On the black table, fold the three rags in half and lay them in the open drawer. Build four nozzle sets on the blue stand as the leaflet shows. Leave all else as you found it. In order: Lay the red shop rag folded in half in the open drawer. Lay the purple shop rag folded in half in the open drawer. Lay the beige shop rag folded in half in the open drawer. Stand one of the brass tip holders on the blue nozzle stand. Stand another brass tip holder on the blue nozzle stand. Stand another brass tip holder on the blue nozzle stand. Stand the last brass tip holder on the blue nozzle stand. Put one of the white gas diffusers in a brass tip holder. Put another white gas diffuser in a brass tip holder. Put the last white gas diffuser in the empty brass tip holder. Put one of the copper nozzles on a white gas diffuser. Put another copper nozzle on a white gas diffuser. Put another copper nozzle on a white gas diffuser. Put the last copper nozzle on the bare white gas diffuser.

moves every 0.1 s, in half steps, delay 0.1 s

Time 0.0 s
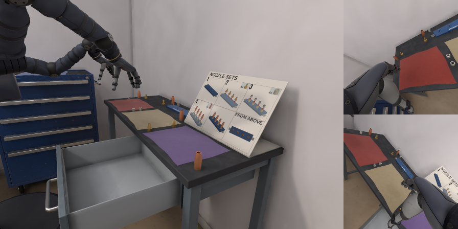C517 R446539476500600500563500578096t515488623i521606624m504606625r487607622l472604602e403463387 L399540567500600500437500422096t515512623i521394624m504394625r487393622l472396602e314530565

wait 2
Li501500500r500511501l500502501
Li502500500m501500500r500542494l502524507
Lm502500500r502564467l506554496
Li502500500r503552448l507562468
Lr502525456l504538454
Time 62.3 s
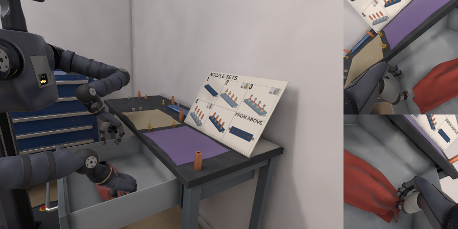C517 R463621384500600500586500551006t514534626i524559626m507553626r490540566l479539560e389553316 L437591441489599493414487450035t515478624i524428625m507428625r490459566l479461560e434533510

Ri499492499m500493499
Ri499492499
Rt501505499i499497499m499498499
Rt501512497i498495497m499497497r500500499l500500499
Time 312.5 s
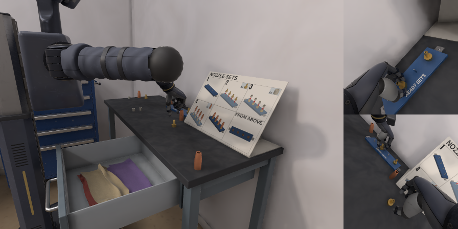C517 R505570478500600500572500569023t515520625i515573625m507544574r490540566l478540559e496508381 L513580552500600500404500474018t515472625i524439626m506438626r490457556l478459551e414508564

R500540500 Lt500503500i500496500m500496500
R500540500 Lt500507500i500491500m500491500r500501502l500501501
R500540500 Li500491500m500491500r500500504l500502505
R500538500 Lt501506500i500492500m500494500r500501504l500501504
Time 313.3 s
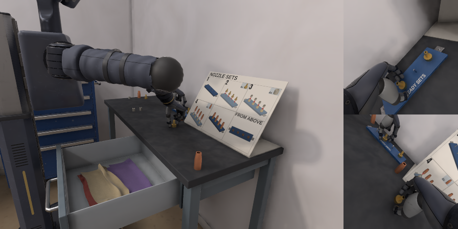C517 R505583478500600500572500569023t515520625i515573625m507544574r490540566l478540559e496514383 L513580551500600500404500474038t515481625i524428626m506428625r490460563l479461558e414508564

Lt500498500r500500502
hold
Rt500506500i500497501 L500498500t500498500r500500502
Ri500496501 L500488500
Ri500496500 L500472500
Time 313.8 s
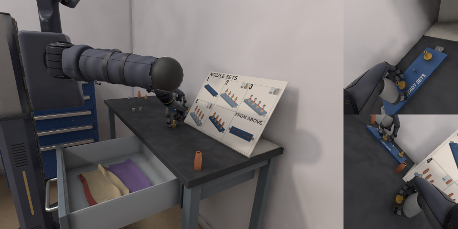C517 R505583478500600500572500569021t515522625i515572626m507544574r490540566l478540559e496514383 L513579551500600500404500473036t515479625i524427626m506428625r490460566l479461560e414507564

Rt500507499i500493499 L500458500
Rt500507499i500493499 L499448502e491468504
Ri500495500 L491448513498498501500e484468510
Ri500496501 L478452528498492501500e475468517
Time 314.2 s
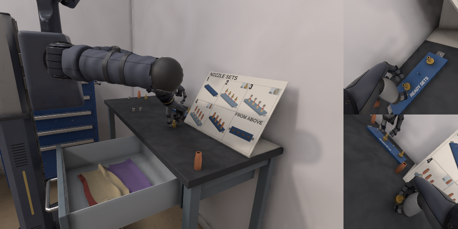C517 R505583478500600500572500569012t515528624i515565625m507544574r490540566l478540559e496514383 L512569552500600500404500473036t515479625i524427626m506428625r490460566l479461560e412502565

Rt500504500i500496500 L460460554500488500500
Rt501500500i500499500 L442468573500488500500
Rt501505498i501495498r500500499 L436480581500486500500
Rt501510497i501490497m500500497r500500497l501500498 L436490579500482500500e439486535
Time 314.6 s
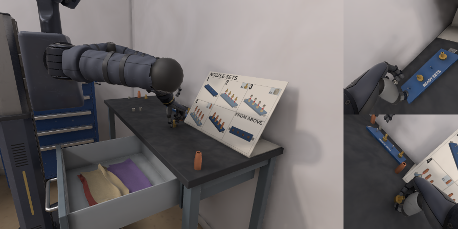C517 R505583478500600500572500569010t515529624i515564626m507544574r490540566l478540559e496515383 L501563566501600500407501464036t515479625i524427626m506428625r490460566l479461560e400497573

Rt501513496i502488496 L436496581501480502500
Rt501512497m500500497r500500497l501500497 L433496584501480502500
Ri502488496m500500497r500500497 L429498586500478500500
Rm500500497r500500497l500500498 L428498589500478500500e436498523
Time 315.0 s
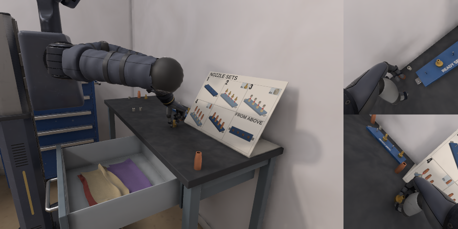C517 R505583478500600500572500569008t515530624i515563625m507544570r490540562l479540556e496514383 L487562584501600500413501450036t515479625i524427626m506428625r490460566l479461560e387496580

Rm500500497r500500497l500500498 L426498589500480500500e437494519
Rm500500497r500500497l500500498 L428498587498480501500
L429498585500480500500
Rm500500497r500501498l500501498 L429500585501480502500
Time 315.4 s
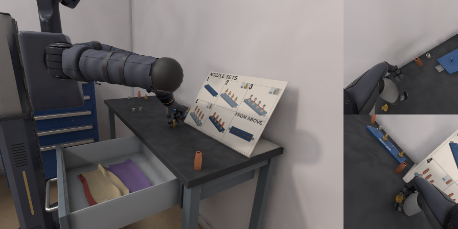C517 R505583478500600500572500569008t515530624i515563625m507544567r491540559l479540554e496514383 L472561603501600500422500438036t515479625i524427626m506428625r490460566l479461560e373497584

L432502582501480502500
Rm500500497r499501498l500501498 L437502576500480500500e458502505
L440506571500484500500e464502503
L443510566500486500500e470508504
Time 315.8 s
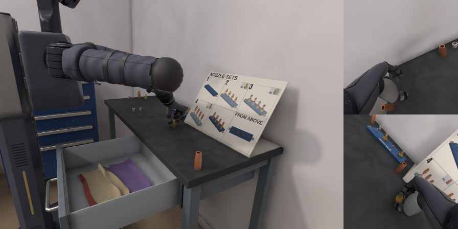C517 R505583478500600500572500569008t515530624i515563625m507544564r490541557l478541552e496514383 L459562620501600500431500428036t515479625i524427626m506428625r490460566l479461560e364498585

Rm500501499r500502499l500501499 L454512555501488502500e478510502
L469508539501492502500e488506501
L484504519
hold
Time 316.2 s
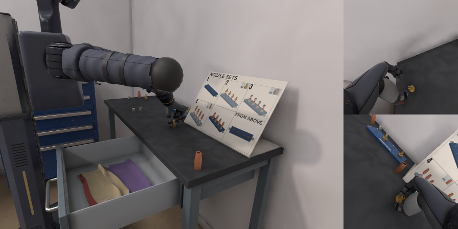C517 R505583478500600500572500569008t515530624i515562625m507545563r490542556l478542551e496514383 L452564629500600499436499423036t515479625i524427626m506428625r490460566l479461560e361499586

L500500500
hold
R500500500
R500490500 L500506500
R499478498 L500516500
R500466500e500478494 L500526500
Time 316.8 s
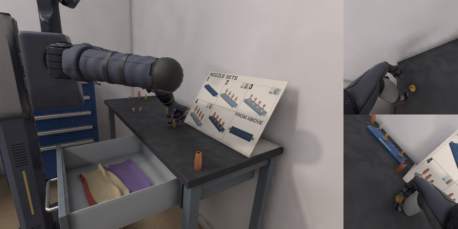C517 R505582478500600500572500569008t515530624i515562625m507545563r490542556l478542551e496514382 L452565629500600500436500423036t515479625i524427626m506428625r490460566l479461560e361500586

R499462504 L500532500
R496462524498502501500 L500536500
R489466546498504501500 L502536499
R486476566500506500500 L502538499e508506500
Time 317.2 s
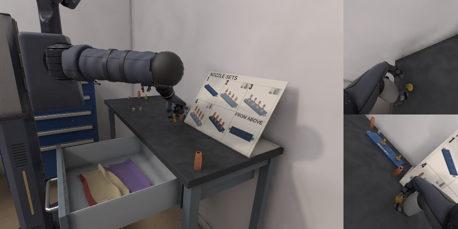C517 R504575481500600500573500569008t515530624i515562625m507545563r490542556l478542551e498510387 L452572629500600500436500423036t515479625i524427626m506428625r490460566l479461560e362503586

R487482576500506500500 L500538500
R488490582500508500500 L500536500
R489494585500510500500 L498536501
R493496591500510500500e501500599 L500528500
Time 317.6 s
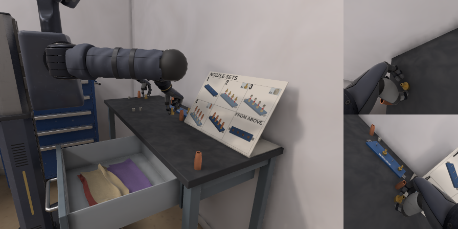C517 R502572498500600500576500565008t515530624i515562625m507545563r490542556l478542551e500509406 L452580629499600500436499423036t515479625i524427626m506428625r490460566l479461560e364505586

R497496592502510499500e496498596 L500520500
R508496587502510499500e490500587 L500510500
R521498579500508500500
R536500573499510498500
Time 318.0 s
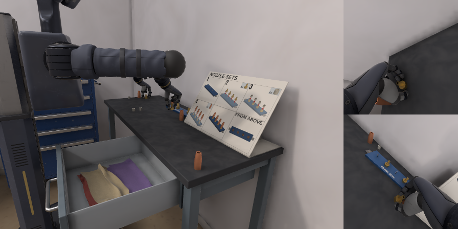C517 R503571517499600500581501559008t515530624i515562625m507545563r490542556l478542551e499509425 L452583629500600500436500423036t515479625i524427626m506428625r490460566l479461560e365507586

R547502568501510498500 Li500501500
R552506565502510499500
R553506563502510499500e476508560 Li500501499
R545508552501508498500e476506558
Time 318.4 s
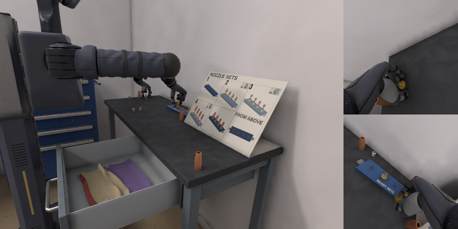C517 R513572531499600500585501553008t515530624i515562625m507545563r490542556l478542551e495512439 L452583629500600500436500423036t515479625i524427626m506428625r490460566l479461560e365507586

R533510539
R521512524
R513510511502502499500 Li500499501
R507506504 Lm501500500
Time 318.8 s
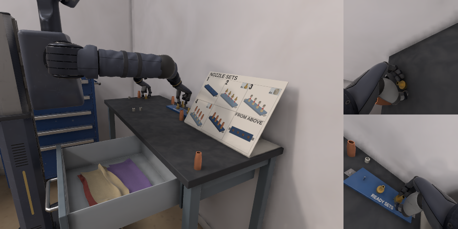C517 R520574539500600500586500551008t515530624i515562625m507545563r490542556l478542551e491514446 L452583629500600500436500423035t515479625i523428625m506428625r490460566l479461560e365506586

Lt499500500
hold
hold
L500502500t500494500i500506500m500505500
R500502500
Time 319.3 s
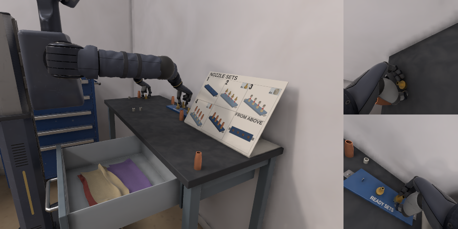C517 R520575539500600500587500550008t515530624i515562625m507545563r490542556l478542551e491514446 L452583629500600500436500423035t515478625i523428626m507428625r490460566l479461560e365506586

R501504502 Li500506500m500505500
R498506501 L499502498500500500500t500495500i500507499m500505500
R498504501 Lt500495500i500508499m500505500
R500504500 Lm500505500
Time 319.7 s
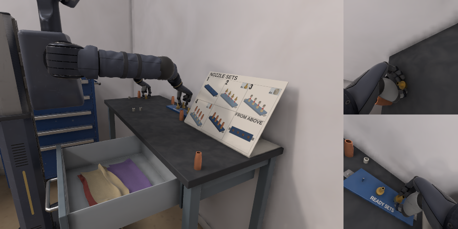C517 R520576539500600500587500550008t515530624i515562625m507545563r490542556l478542551e491515446 L452583629500600500436500423022t515472625i524434626m507435625r490460566l479461560e365506586

Lt500495500i500505500
R500504500 Lt500499499i500505500m500500499
Lt501494498i500501499m499503498r500499499
Lt501489497i499502499m499506498r500500498l500499498
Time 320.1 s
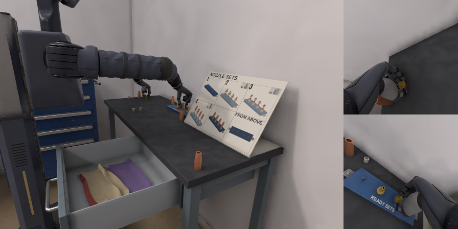C517 R520576539500600500587500550008t515530624i515562625m507545563r490542556l478542551e491515447 L452583629500600500436500423018t515471625i524440626m507436626r490460566l479461560e365506586

Rt500512497r500501500 Lt502485496i499504498m499507498r500500497l501500497
Lr500500497l501500497
Lt501486496i499505498r500500497l501500497
R500504500 Lm500507497r500500497
